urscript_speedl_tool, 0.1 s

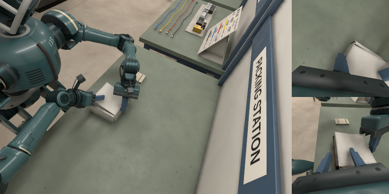R -124 665 529, 50 59 63, 86 -26 -44, 58. L 8 694 489, -5 91 -42, -99 0 12, 0. Base. Camera 747, 12 76 63, 99 -16 0

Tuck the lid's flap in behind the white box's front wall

speedl(in_tool([-0.023, -0.026, 0.015, 0.17, 0.02, 0.23]), a=5) # right
rq_move(122) # right
speedl(in_tool([0.000, 0.000, 0.000, 0.00, 0.00, 0.00]), a=5) # left
rq_move(255) # left
set_base([0.000, 0.000, 0.00])
